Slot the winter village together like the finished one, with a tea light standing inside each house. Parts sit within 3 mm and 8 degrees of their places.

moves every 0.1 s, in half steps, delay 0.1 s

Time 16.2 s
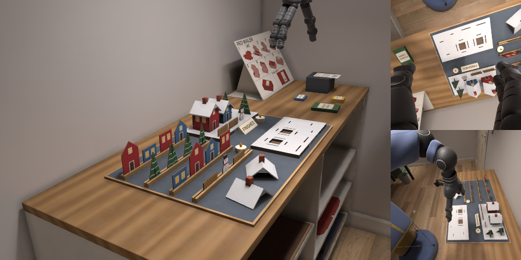C521 R581545562501600500420501441152t500408677i515590678m485590678e695454569

R501498498
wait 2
Re495500506
R500500496
Re495494511
Re494490512
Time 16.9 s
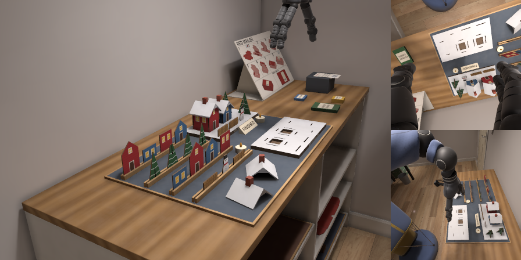C521 R581545562501600500420501440152t500408677i515590678m485590678e695454570

Re495488515
Re494492517
Re493490519
Re492486521
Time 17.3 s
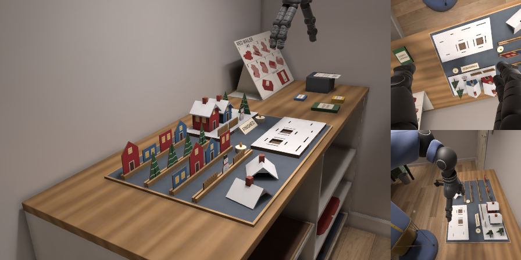C521 R581545562501600500420501440152t500408677i515590678m485590678e695451572

Re492484521
Re491484522
Re489484521
Re488484523
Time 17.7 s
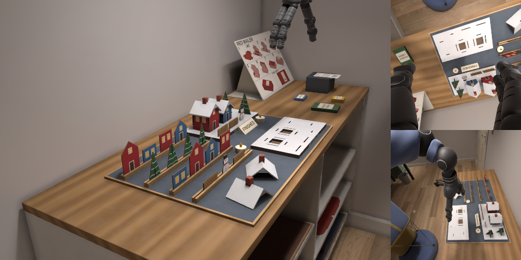C521 R581545562501600500420501440152t500408677i515590678m485590678e694447576

Re488482523
Re488480523
R501500498e488480523
Re488480523
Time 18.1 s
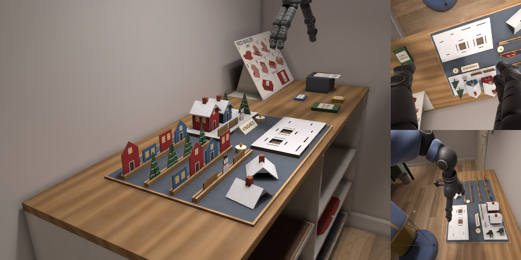C521 R581545562501600500420501440152t500408677i515590678m485590678e691441582

Re486480522
Re486480522
R499498497e487480520
Re486482520
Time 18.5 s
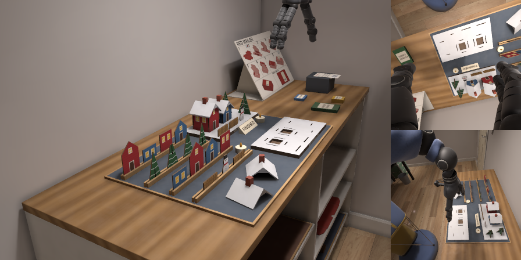C521 R581545562501600500420501440152t500408677i515590678m485590678e689436586

Re486482520
Re486480520
Re486480520
Re486480518
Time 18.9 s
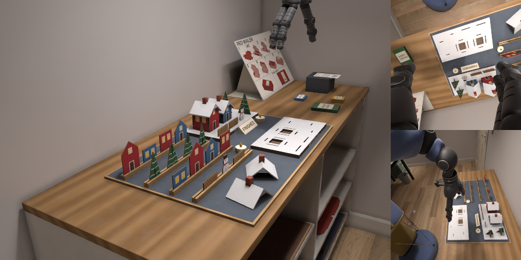C521 R581545562501600500420501440152t500408677i515590678m485590678e687433589

Re486482518
Re485482517
Re486482515
Re486482515
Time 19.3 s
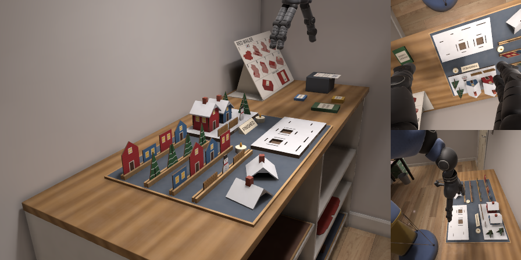C521 R581545562501600500420501440152t500408677i515590678m485590678e685428592

R501498498e486484515
Re486482513
Re485484512
Re485484512
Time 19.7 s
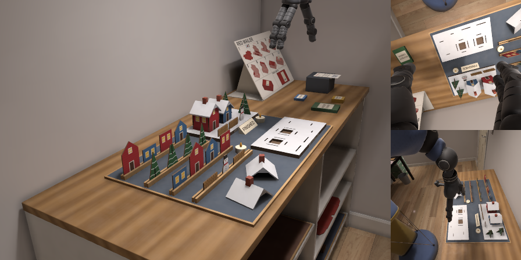C521 R581545562501600500420501440152t500408677i515590678m485590678e682424595

Re485484512
Re486484511
Re487488509
Re489490508
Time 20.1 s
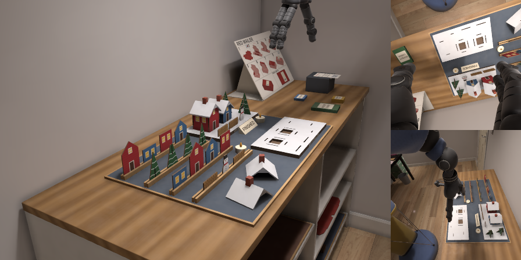C521 R581545562501600500420501440152t500408677i515590678m485590678e680419597

R500496496e489492508
Re490494506
Re491496504
Re494496504
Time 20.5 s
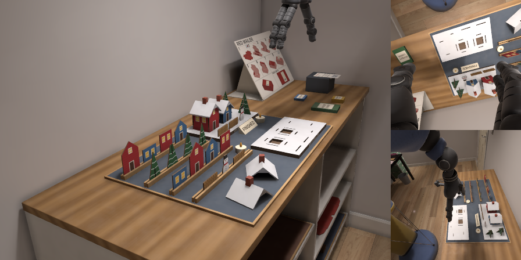C521 R581545562501600500420501440152t500408677i515590678m485590678e678417598

Re494496504
R501496498
Re496500503
hold
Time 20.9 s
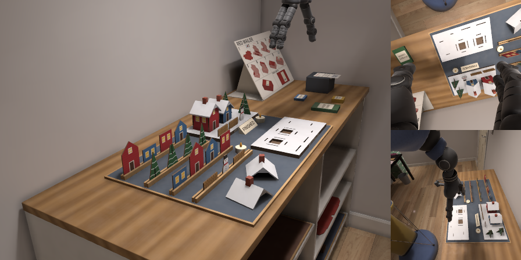C521 R581545562501600500420501440152t500408677i515590678m485590678e677415599

hold
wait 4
R503498499
R504498500 B500502501
R505498503
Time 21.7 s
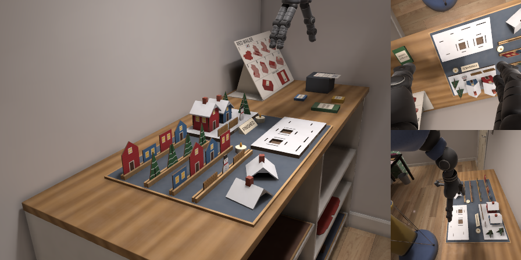C521 R581545562501600500420501440152t500408677i515590678m485590678e677415599

R504496502 B500503501
R505496503500502500500 B500503501
R508498506 B500504501
R510498507 B499504502
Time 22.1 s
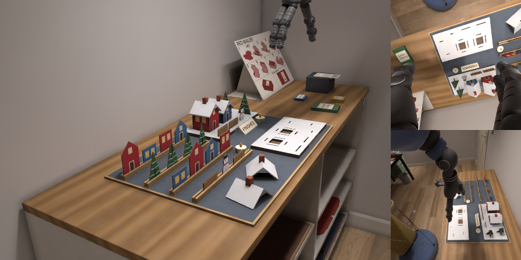C521 R581545562501600500420500440152t500408677i515590678m485590678e677415599

R512498508 B499505502
R512498508 B500506502
R512498508 B500506502
R512498511500502500500 B499507503
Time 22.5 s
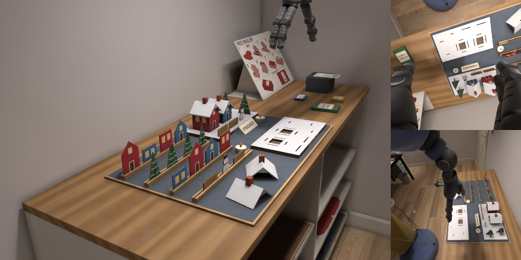C521 R581545562501600500420500440152t500408677i515590678m485590678e677415600

R516498513 B499507503
R516496513 B500508503
R516498513 B500508503
R517498515501502498500e511496510 B499509503
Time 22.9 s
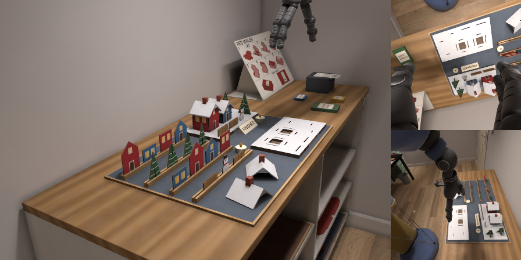C521 R581545562500600500420500440152t500408677i515590678m485590678e677415600

R519498516e512496511 B499510504
R520496517e517498515 B499510504
R520498517500502500500e520500517 B499510504
R523498521 B499511504
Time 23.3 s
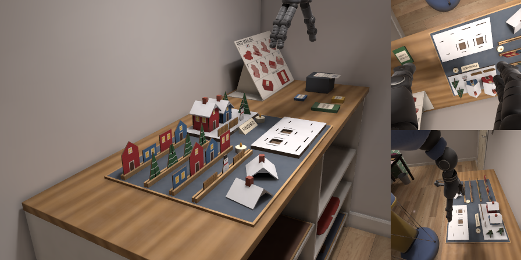C521 R581545562501600500420501440152t500408677i515590678m485590678e676414600

R522498523500502500500 B499512504
R522498523 B499512504
R525498522501502498500 B499512505
R527498523 B499513505
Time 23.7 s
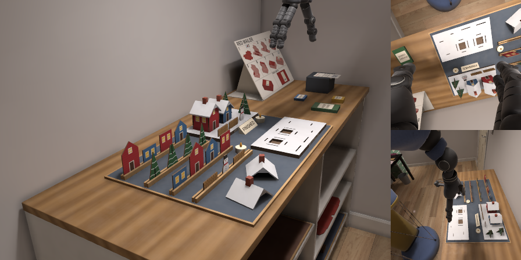C521 R581545562501600499420500440152t500408677i515590678m485590678e676413600

R526498524502502501500 B499514505
R526498524e526498520 B499514505
R528496525500502500500e528496519 B499514506
R529496526e528500519 B499514506
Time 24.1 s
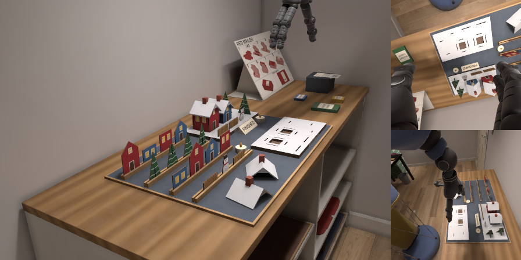C521 R581545562500600500420500440152t500408677i515590678m485590678e675412599

R530498529501504498500e529502522 B499515505
R530500529e528502521 B499515505
R530498529500502500500e529502522 B499515506
R532498530500502500500e533502524 B499516506
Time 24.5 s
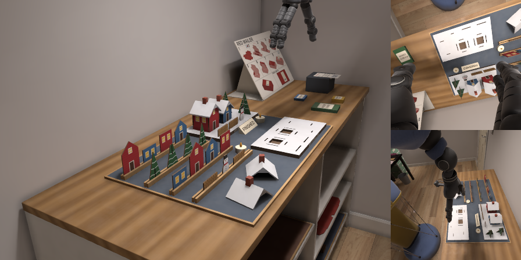C521 R582545562501600500420501440152t500408677i515590678m485590678e675412599

R532498530500504500500e533502524 B499516506
R532498530 B499516506
R534496531 B499517507
R536498532501502498500 B499517507
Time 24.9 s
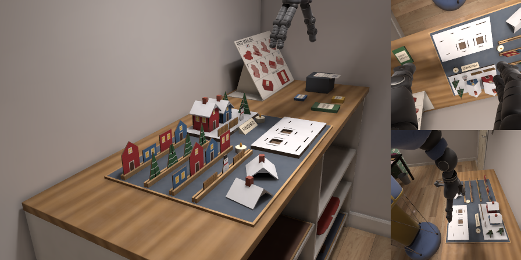C521 R581545562500600500420500441152t500408677i515590678m485590678e675412598

R534498531501504498500 B499517506
R533498532e536500518 B499517506
R535496533500502500500e538498517 B498518507
R536496532500502500500 B498518507
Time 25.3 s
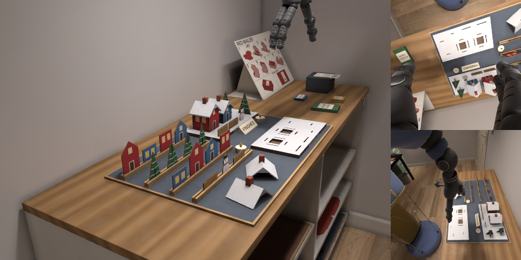C521 R581545563501600500420500441152t500408677i515590678m485590678e675412597

R536498532500504500500 B499518507
R536498534 B499518507
R535500536501502498500 B499518507
R536498534501502498500e537498515 B499518506
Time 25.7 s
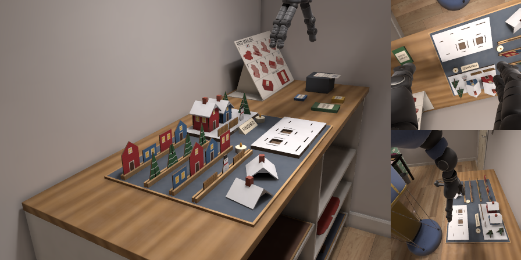C521 R581545562500600499420500440152t500408677i515590678m485590678e676412596

R535496533502504501500 B499518506
R536496534 B498518507
R536498534501502498500 B498518507
R537498533501502498500 B499518507
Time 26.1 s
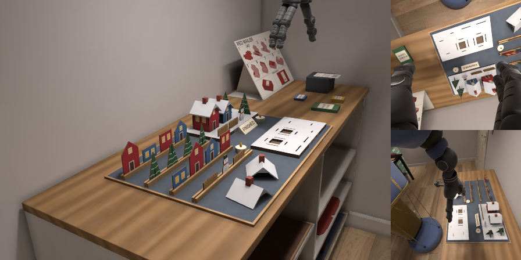C521 R581545563500600500420500440152t500408677i515590678m485590678e677412593

R536498534500504500500e539504516 B499518507
R536498534 B499518507
R535496533501502498500 B498518507
R536496534501502498500 B498518507
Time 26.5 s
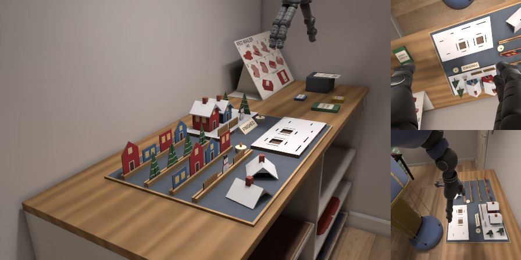C521 R581545563500600499420500440152t500408677i515590678m485590678e678412591

R536496532500504500500 B499518507
R536498532e543506513 B499518507
R535500533501502498500 B499518506
R535498533503502499500 B499517506
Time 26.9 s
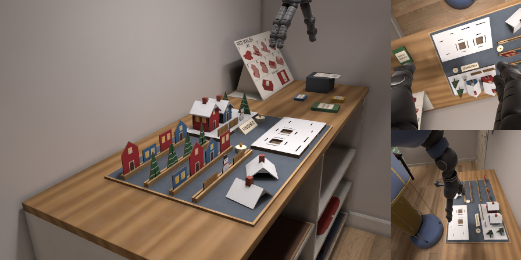C521 R581545562500600499420500440152t500408677i515590678m485590678e679413588

R535496533502504501500 B499517506
R535496533 B498517507
R536496532e537506510 B498517507
R532496530501502498500e534504508 B499517506
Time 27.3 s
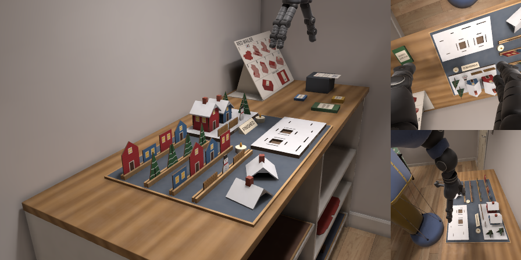C521 R581545563500600500420500440152t500408677i515590678m485590678e680415585

R532498530501504498500e534506508 B499516506
R532500530 B499516506
R532498530500502500500 B499516506
R531496527500502500500 B499516506
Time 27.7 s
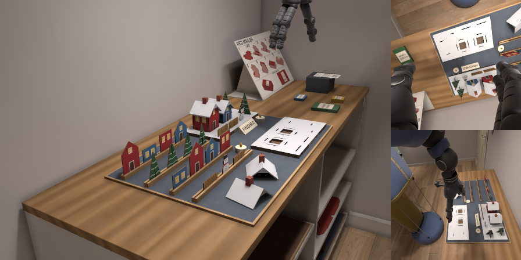C521 R581545562501600500420500440152t500408677i515590678m485590678e681415581

R531496527 B499515506
R529498526503502499500e530506507 B499514506
R529498526e530506507 B499514505
R528496525500502500500e530508507 B499514505
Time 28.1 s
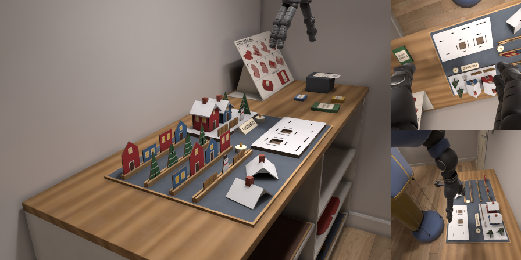C521 R581545562501600500420500440152t500408677i515590678m485590678e682417577

R528496525500504500500 B499514505
R526498524 B499513505
R525498522 B499513505
R525498522 B499512505
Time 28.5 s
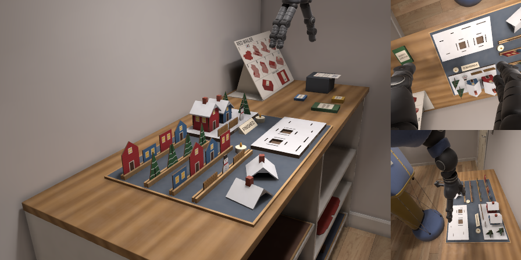C521 R581545563501600500420500440152t500408677i515590678m485590678e683418574

R523496521501502498500 B499512504
R523496521e523506503 B499511504
R522496518500502500500e525506504 B499511504
R520496517e525508504 B499510504
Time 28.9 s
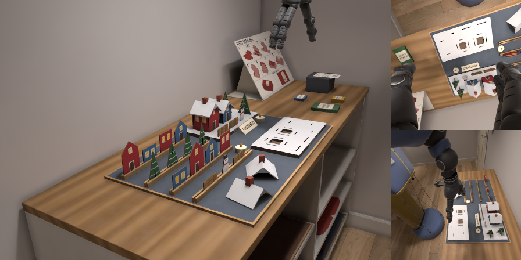C521 R581545563501600500420501440152t500408677i515590678m485590678e683420571

R520498517502502501500 B499510504
R519498516 B499509504
R517496515500502500500 B500509503
R515496514 B500508503
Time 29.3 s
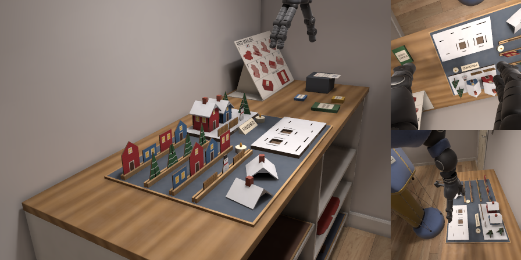C521 R581545562500600500420500440152t500408677i515590678m485590678e684421568

R516498513501502498500 B499508503
R515498510 B499507503
R514496507 B500507502
R512496508 B500506502
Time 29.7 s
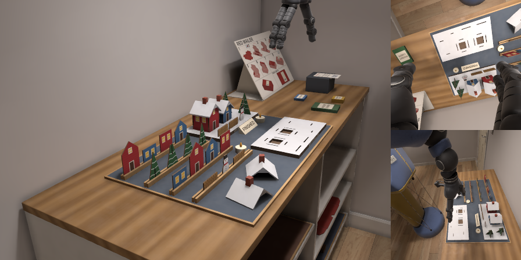C521 R581545562501600500420501440152t500408677i515590678m485590678e684423566

R511498510 B500505502
R510498507e513502502 B499505502
R509498505500502500500 B499504502
R506496501 B500503501
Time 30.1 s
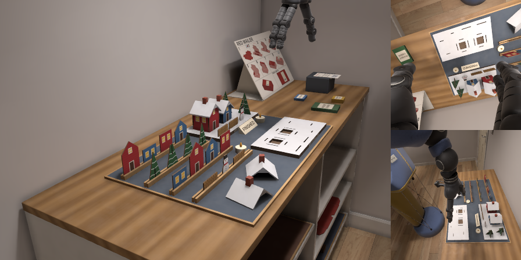C521 R581545563501600500420501440152t500408677i515590678m485590678e685423565

R505496503 B500503501
R505498503 B500503501
R504498500
R503496499 B500501500
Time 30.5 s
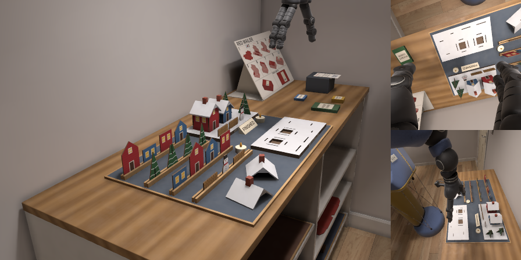C521 R581545562501600499420500440152t500408677i515590678m485590678e684423564

R503496499
hold
hold
hold
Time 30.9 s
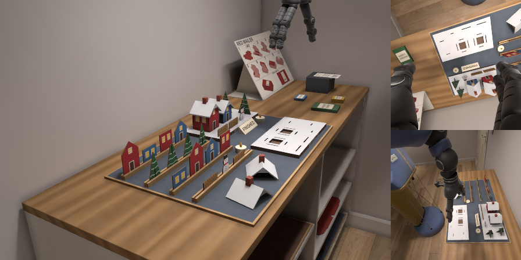C521 R581545562501600500420501440152t500408677i515590678m485590678e685424564

R491520509500490500500t500506500i500494500m500494500e492536521
R481542520500478500500t500512500i500488500m500488500e484570537
R474562529500470500500t500511500i500489500m500489500e474578538
R470568532502466501500t500509499i500490499m500490499e470570532
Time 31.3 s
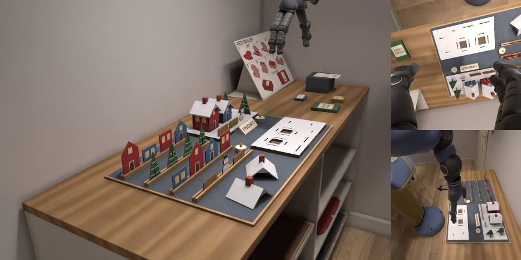C521 R579551565501600499427500432141t500417677i515581679m485581679e683430567

R471570530502464501500t500507499i500490499m500490499e468566528
R471570530502464501500t500506500i500489500m500489500e466556523
R471570530502466501500t500506500i500488500m500488500e469560522
R473570531501466503500t500507500i500488500m500488500e468560519
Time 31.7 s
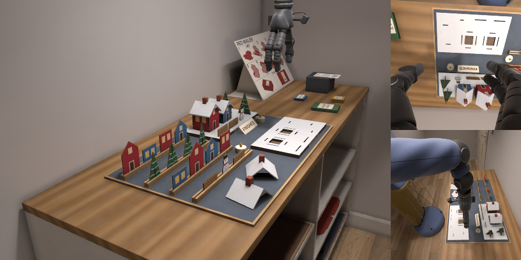C521 R572567573502600499447500415119t500426677i515568678m485568678e675443573

R473572531501464503500t500508500i500488500m500488500e469558518
R473572531502464501500t500508500i500488500m500488500e469562518
R474574529502464501500t500508500i500488500m500488500e466558514
R472572528501464503500t500509500i500488500m500488500e467560512
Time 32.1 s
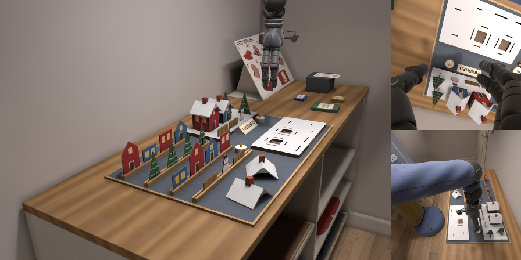C521 R567583580502600499470500405095t500436677i515553678m485553678e667454577

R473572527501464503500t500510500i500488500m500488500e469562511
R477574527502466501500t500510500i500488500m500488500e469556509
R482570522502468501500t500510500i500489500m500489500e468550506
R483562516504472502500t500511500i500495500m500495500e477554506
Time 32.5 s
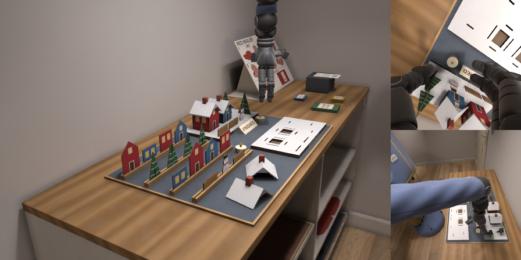C521 R561599586502600499496499400069t500448677i515539678m485539678e660466578

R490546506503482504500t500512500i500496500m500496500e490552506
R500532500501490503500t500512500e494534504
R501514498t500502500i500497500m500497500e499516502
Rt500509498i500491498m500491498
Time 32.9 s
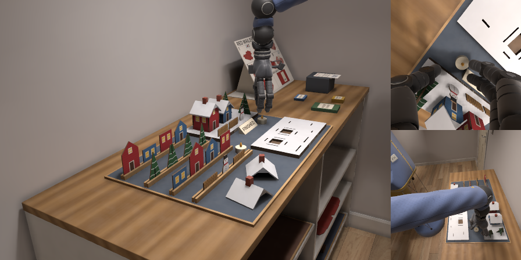C521 R560609588501600500508499400050t500461677i515534678m485534678e657474579

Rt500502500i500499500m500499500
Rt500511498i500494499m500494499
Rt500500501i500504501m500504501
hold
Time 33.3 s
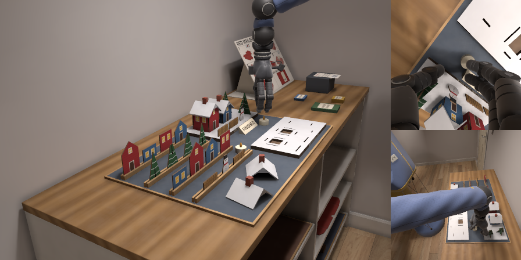C521 R560609588501600500508500400038t500468676i515528677m485528677e657475580

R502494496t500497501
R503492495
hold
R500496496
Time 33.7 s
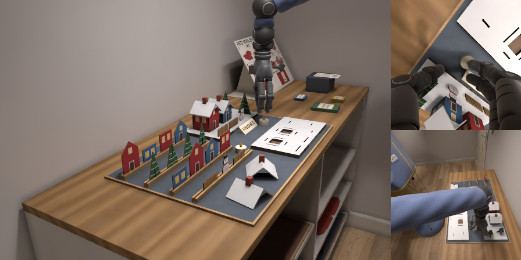C521 R560609588501600500508500400044t500466677i515532678m485532678e657474580

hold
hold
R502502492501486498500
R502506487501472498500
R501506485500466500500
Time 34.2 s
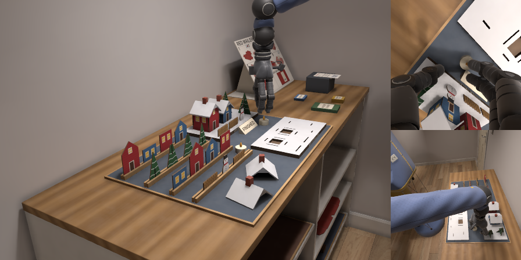C521 R560610587501600500515500401044t500466677i515532678m485532678e657474579

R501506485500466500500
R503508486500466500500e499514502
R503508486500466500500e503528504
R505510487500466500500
